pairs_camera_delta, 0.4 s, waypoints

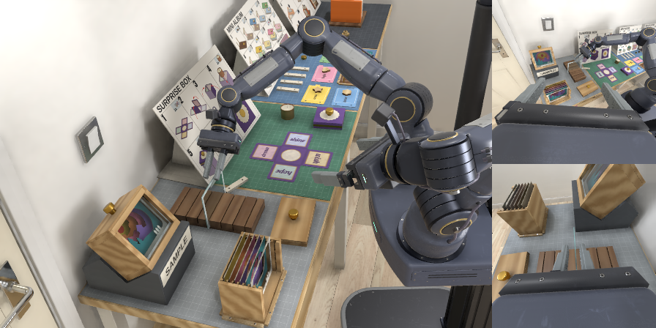R -94 30 1494, -21 94 -26, -94 -13 30, 20. L 171 -6 975, -53 -1 85, 74 -49 46, 110. Base. Camera 1072, -9 -79 -61

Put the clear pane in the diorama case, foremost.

R: position x=+2 y=+11 z=+8 rotation rx=+0.0 ry=+0.0 rz=+0.1 | L: position x=+0 y=+0 z=+0 | base forward=+0 left=+0 turn_left=+0.0
